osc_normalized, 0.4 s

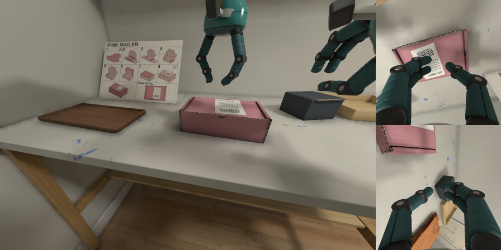R 499 -188 960, 79 -3 -61, 61 -4 79, 21, tips 0 -19 145, 12 18 147, -12 19 146. L 533 15 947, 0 1 -100, 36 93 1, 27, tips 0 23 145, 12 -21 147, -12 -22 147. Base. Head 12 28. Camera 191 19 988, 86 18 -47, 21 -98 0

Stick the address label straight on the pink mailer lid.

[0.000, 0.000, 0.000, 0.000, 0.000, 0.000, 0.68, 0.000, 0.000, 0.000, 0.000, 0.000, 0.000, 0.000, 0.000, 0.000, 0.103, 0.264, 0.174, 0.000, 0.000, 0.000, 0.56, 0.000, 0.000, 0.000, 0.000, 0.000, 0.000, 0.000, 0.000, 0.000, 0.000, 0.000, 0.000, 0.000, 0.000]
